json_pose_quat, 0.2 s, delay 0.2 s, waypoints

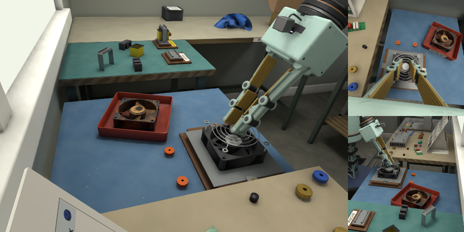R 632 594 116, 1 47 -88, 100 0 1, 28. Camera 266 866 413, 78 -25 -57, -27 -96 6
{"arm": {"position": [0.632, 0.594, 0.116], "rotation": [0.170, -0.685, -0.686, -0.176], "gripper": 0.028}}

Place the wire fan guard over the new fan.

{"arm": {"position": [0.630, 0.594, 0.113], "rotation": [0.173, -0.684, -0.687, -0.173], "gripper": 0.022}}
